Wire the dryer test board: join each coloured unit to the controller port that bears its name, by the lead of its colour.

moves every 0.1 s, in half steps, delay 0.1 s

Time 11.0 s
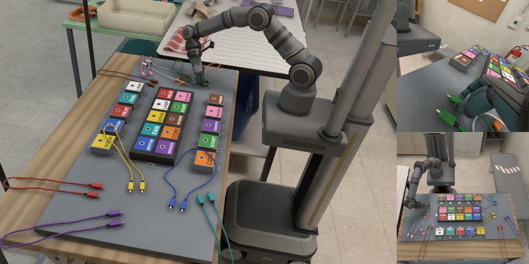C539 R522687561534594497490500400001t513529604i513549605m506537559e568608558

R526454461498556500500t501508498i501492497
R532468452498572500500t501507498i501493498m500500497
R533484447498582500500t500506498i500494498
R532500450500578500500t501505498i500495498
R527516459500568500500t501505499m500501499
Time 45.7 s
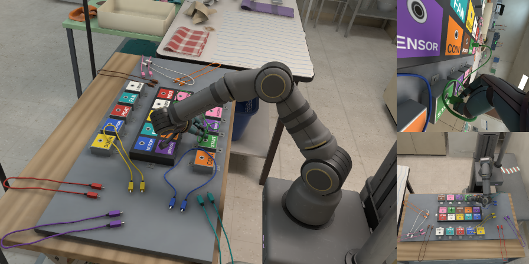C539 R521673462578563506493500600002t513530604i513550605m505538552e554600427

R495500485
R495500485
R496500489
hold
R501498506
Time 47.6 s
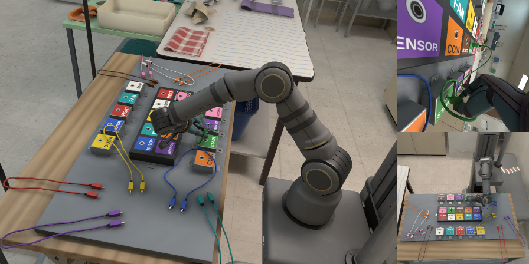C539 R521673462578563506493500600002t513530604i513550605m505538552e554600427

R500508500
R500508500
R500508500
Rt501513496i502488496
Rt502515495i503485495
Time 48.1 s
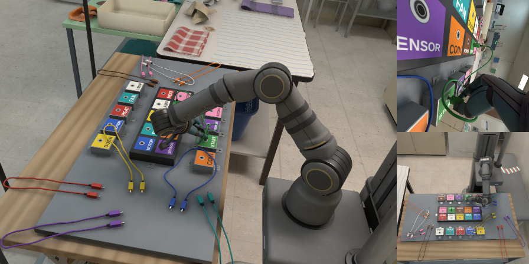C539 R521675463578563506493500600002t513530604i513550605m505538552e554601427

Rt503518493i503483493
Rt503519492i503480491
Rt504521490i504477489
R500504498t504527487i504472485
R501508494t505527486i503471483
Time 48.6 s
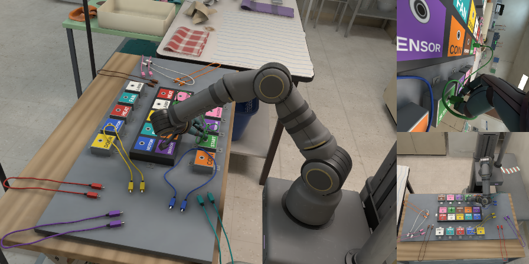C539 R521675463578563506493500600000t513531603i517550605m505538552e554601427

R501510494500498500500i505471484
R501512494500494500500
R501514494500488500500
R501514494498480500500
R503514491498472500500
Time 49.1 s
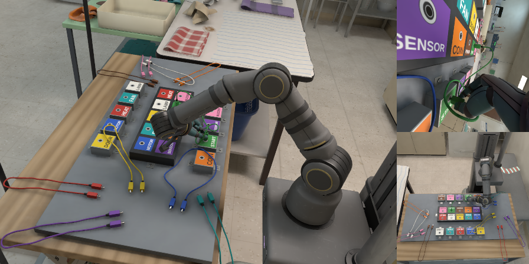C539 R521676462577563508490499600000t512531603i513550605m505538552e554601427

R503514491498466500500
R505514491498462500500
R505514493498460500500t504528485
R503510495498466500500
R502504498
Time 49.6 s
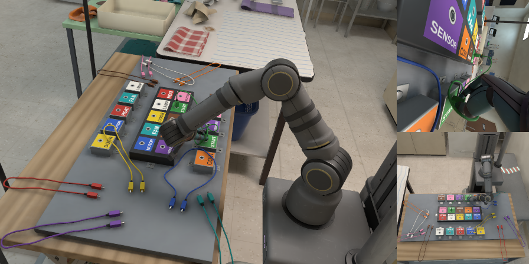C539 R521677462574563525469499595000t511532603i513551605m505538552e557596424

R500500502
R500500502
hold
hold
R500500502i506470484
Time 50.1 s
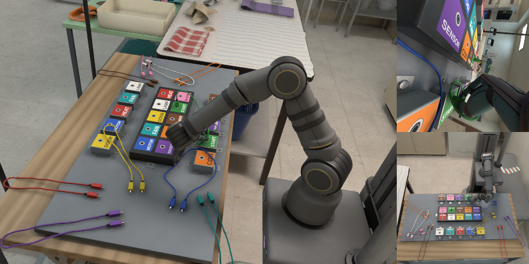C539 R521677462571563531460499592000t512532603i513551605m505538552e560594423

R500498502t503519492i504478490m500500502
Rt501502498i501494497m500499504
R498498500t500490501i499505500m500499508
R494494499t500489501i499507500m500499505
R487484494t500489501i499507500
R474468488t500492501i500503500m500500502
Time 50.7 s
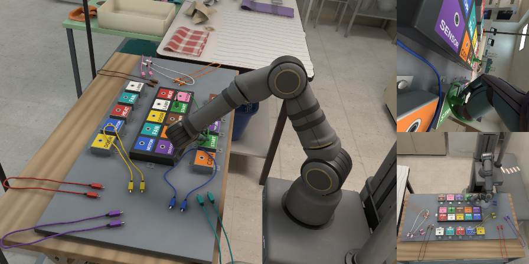C539 R521676462571563531460500592010t513523604i513556605m505536559e560594423

R462452482
R454444480t500498500m500500502
R456444479t500502500m500500502
R467460485
hold
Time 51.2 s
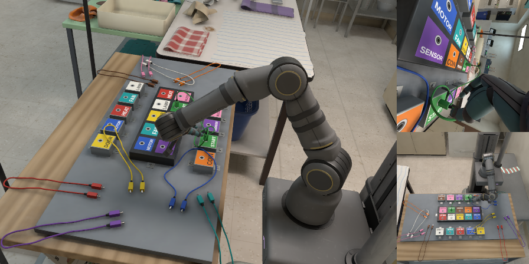C539 R513667458571563531460499592016t513519605i513558605m505536562e559594421

hold
Rt500501500
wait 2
R500470498498502502500t500494500i500506500
R500442490497508507500
R505426473492522524500
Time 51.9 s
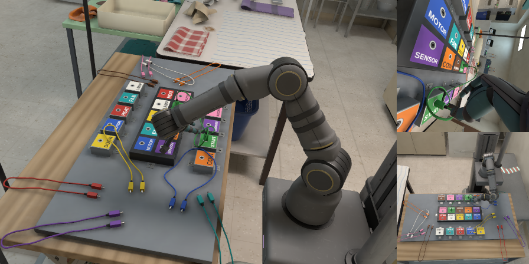C539 R511663457571564531460500592018t513518605i513561605m505536562e559594420

R510430454488538539500
R514448439487548553500
R516466430488554557500
R518480428492556560500
R517490426496556560500
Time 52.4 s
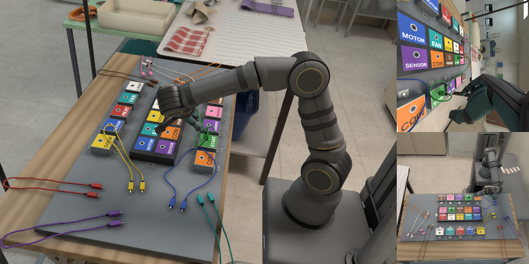C539 R513652446554584508487499599023t513515605i513564605m505536562e567587416

R517494426502556560500
R517496424506556560500
R517498424512556559500
R517498424518556558500
R519500422522556557500
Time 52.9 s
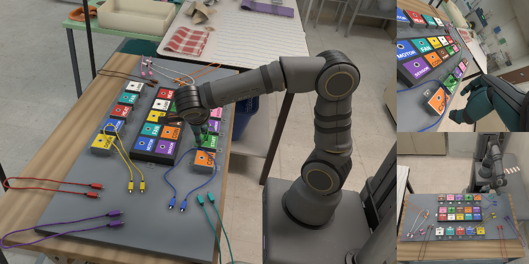C539 R516652430515599498526498596023t513515605i513564605m505536562e578582407

R517502422526556554500
R517506424529556552500
R516512426533554547500
R514520431534552543500
R511528433535548539500
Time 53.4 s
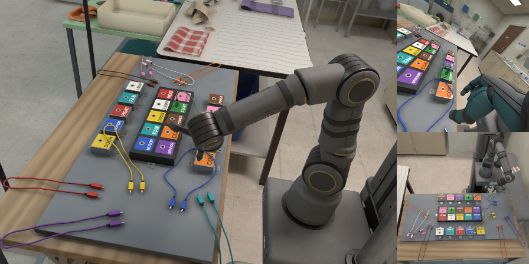C539 R518653415481596519561497579023t513515605i513564605m505536562e584581401

R509538434536546534500
R507546436540546532500
R507560436542548529500e376550510
R507572438543548527500
R506584444543544523500
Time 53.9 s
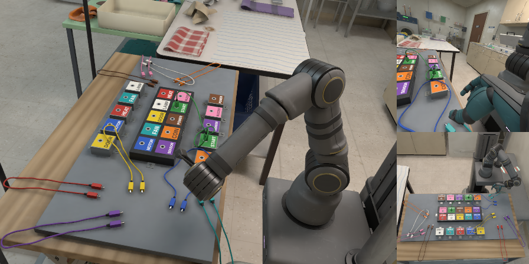C539 R520661403471581551584496554023t513515605i513564605m505536562e569585402

R504588455538538518500
R503580471526526512500
R502566487
R502542498
hold
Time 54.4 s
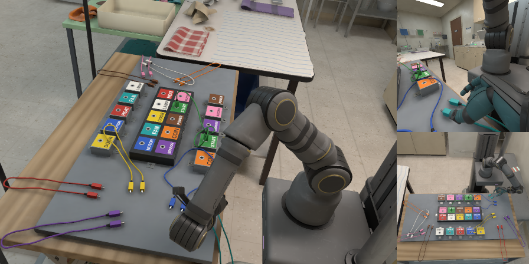C539 R521677396477565572594495534023t513515605i513564605m505536562e548600398

hold
hold
hold
R493516517499500504500t500504500i500498500
R487534533497500509500t500506500i500496500
R487546539498502511500i500496500
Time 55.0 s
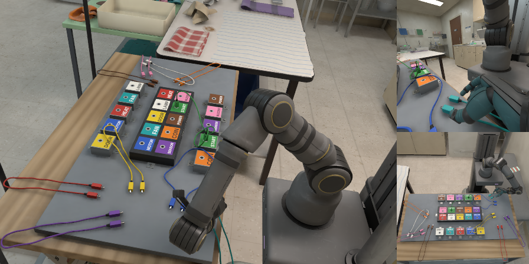C539 R520679397476565572594497534021t513517605i513563605m505536562e546601398

R488546535t500505500i500496500
R494534521499500504500t500505500i500496500
R496522513t500505500i500496500
Rt500504500i500496500
Rt500505500i500496500
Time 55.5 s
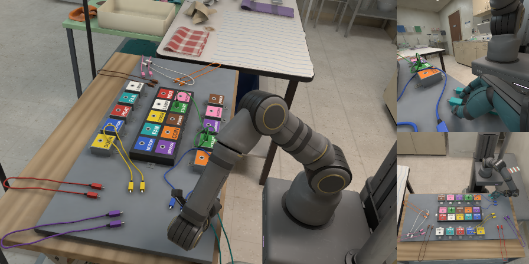C539 R518687402474565572594501533009t513524605i513556605m505536562e544604399

Rt500505500i500496500
Rt500505500i500496500
Rt500505500i500496500
Rt500501499i500499500
Rt500509496i501492497m500500499
